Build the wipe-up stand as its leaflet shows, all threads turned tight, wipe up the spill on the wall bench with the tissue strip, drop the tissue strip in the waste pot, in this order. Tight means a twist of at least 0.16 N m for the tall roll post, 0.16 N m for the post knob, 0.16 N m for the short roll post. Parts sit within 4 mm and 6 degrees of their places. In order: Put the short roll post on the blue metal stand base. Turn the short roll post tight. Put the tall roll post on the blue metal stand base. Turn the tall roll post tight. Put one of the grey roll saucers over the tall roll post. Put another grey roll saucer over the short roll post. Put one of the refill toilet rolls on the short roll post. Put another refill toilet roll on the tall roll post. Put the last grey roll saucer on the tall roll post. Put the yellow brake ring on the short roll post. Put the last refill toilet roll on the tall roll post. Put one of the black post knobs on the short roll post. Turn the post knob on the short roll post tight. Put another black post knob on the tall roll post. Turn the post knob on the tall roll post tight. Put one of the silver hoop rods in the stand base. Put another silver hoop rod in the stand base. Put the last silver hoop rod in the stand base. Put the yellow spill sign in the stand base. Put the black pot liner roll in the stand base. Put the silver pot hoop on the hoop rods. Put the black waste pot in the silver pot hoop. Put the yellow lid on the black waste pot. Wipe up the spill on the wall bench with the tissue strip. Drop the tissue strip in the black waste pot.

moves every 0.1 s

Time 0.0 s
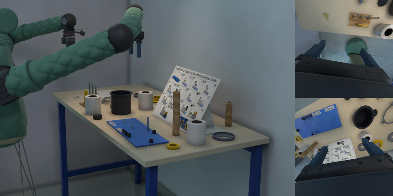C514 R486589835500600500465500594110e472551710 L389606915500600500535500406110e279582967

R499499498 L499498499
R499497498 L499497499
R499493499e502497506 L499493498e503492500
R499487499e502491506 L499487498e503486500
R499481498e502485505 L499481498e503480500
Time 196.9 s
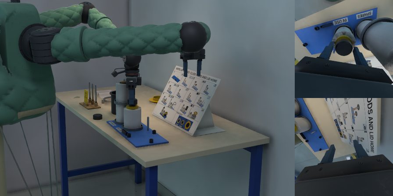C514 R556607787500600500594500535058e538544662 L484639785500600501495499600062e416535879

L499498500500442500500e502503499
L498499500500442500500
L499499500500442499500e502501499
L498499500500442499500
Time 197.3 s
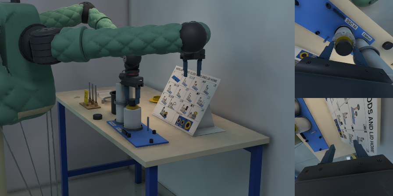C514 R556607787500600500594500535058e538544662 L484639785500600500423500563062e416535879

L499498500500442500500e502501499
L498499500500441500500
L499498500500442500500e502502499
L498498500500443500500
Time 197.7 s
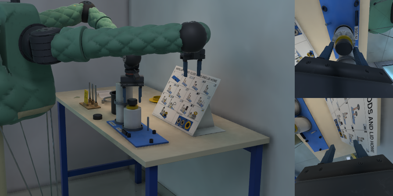C514 R556607787500600500594500535058e538544662 L484639785500600500401500484062e416534879

L499498500500443500500e502502499
L499499500500442500500
L499499500500442500500e503503498
L498499500500441500500
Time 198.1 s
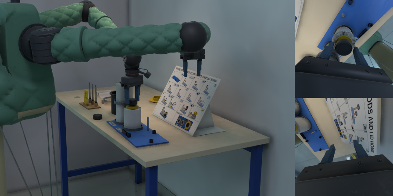C514 R556607787500600500594500535058e538544662 L484639785500600500444500417062e416534879

L498498500500441499500e503500497
L498499500500443500500
L499499500500442500500e503502498
L499499500500442500500
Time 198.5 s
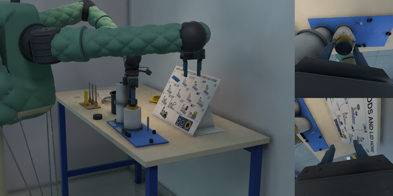C514 R556607787500600500594500535058e538544662 L484639785500600500524500403062e416532878

L499498500500441499500e503500497
L498498500500441499500
L498498500500441500500e503501497
L499499500500441500500
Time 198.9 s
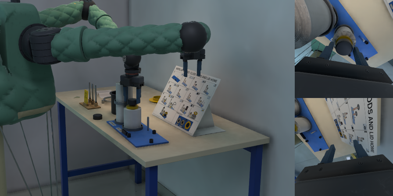C514 R556607787500600500594500535058e538544662 L484639785500600500588500453062e416531878

L499499500500442500500e503502498
L498499500500445500500
L498498500500464500500
hold
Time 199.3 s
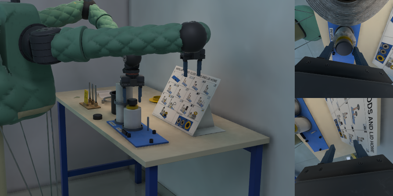C514 R556607787500600500594500535058e538544662 L484639785499600500597501523062e416530877

L499498500500498499500
L499499500500500499460
L499499500500500500460
L498499500500500500460
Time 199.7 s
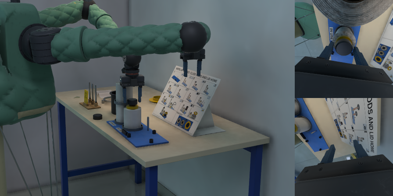C514 R556607787500600500594500535058e538544662 L484639785500600500597500525056e416530877

L499498500500500500460
L498498500500500500490
L498498500500500500490
L498498500500500500490
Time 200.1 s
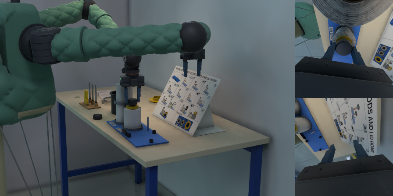C514 R556607787500600500594500535058e538544662 L484639785500600500597500525049e416530877

hold
hold
hold
hold
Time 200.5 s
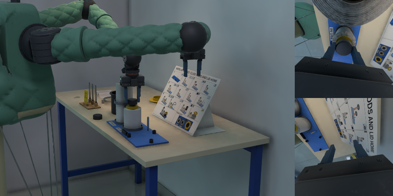C514 R556607787500600500594500535058e538544662 L484639785500600500597500525049e416530877

L499499500500524500500e504504497
L499499500500547500500
L498499500500557500500e502508500
L498499500500557500500
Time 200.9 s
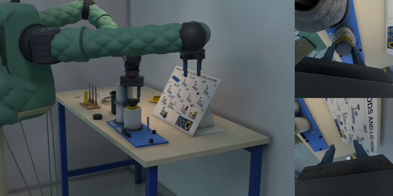C514 R556607787500600500594500535058e538544662 L484639785500600500596500473049e416530878

L498499500500559500500e502508500
L498499500500559500500
L498499500500557500500e502508500
L498499500500558500500
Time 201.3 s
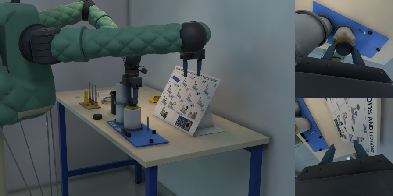C514 R556607787500600500594500535058e538544662 L484639785500600500545500411049e416532878

L498499500500559501500e503508499
L498499500500558501500
L498499500500558500500e501507501
L498499500500559500500
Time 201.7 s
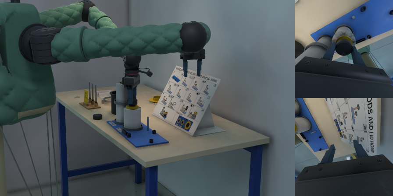C514 R556607787500600500594500535058e538544662 L484639785500600500463500407049e416533879

L499499500500558501500e503507499
L498499500500559501500
L498499500500558500500e503505498
L498499500500558500500
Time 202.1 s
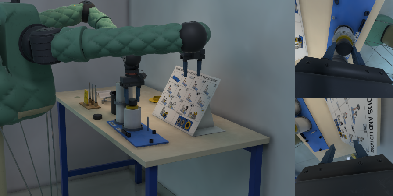C514 R556607787500600500594500535058e538544662 L484639785500600500407500464049e416534879

L498499500500559501500
L498499500500559501500e502508500
L498499500500560500500
L498499500500558500500e503505498
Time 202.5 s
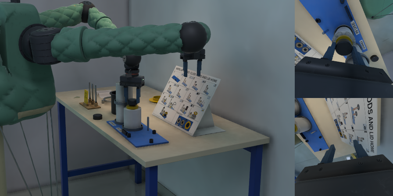C514 R556607787500600500594500535058e538544662 L484639785500600500411500546049e415535879

L498499500500558501500
L498499500501558501500e504507498
L498499500500558500500e503505498
L498499500500558500500
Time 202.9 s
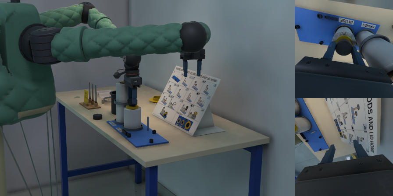C514 R556607787500600500594500535058e538544662 L484639785500600500475500597049e415535880

L498499500501558500500
L498499500501558500500e502507500
L498499500501557500500
L499499500501554500513e504503497
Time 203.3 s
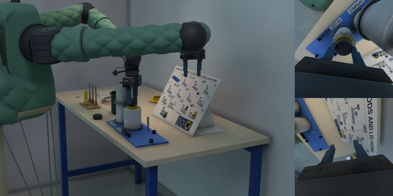C514 R556607787500600500594500535058e538544662 L484639785500600500554500584049e415536880

L499499500501536500500
hold
L499499500500502500500
hold
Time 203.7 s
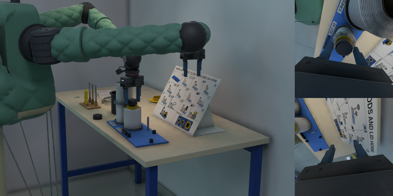C514 R556607787500600500594500535058e538544662 L484639785500600500578500563062e416536880

hold
hold
L498498500500477500500
L498498500500454500500e502503499
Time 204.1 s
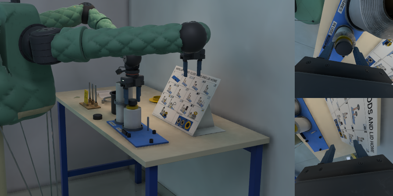C514 R556607787500600500594500535058e538544662 L484639785500600500571500570062e415536880

L498499500501441499500
L499499500501441499500e503502498
L499499500500442500500
L499498500500443500500e503503498
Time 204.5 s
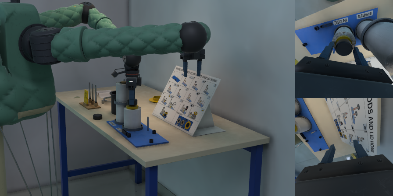C514 R556607787500600500594500535058e538544662 L484639785500600500495500600062e416536880

L498498500500442500500
L499498500500442499500e502503499
L499499500500441499500
L499498500500442500500e502502499
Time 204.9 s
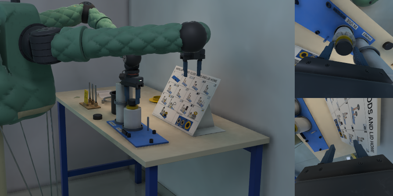C514 R556607787500600500594500535058e538544662 L484639785500600500422500563062e416535879

L498499500500443500500
L499498500500441500500e504501496
L498499500500441500500
L499498500500441500500e502502499
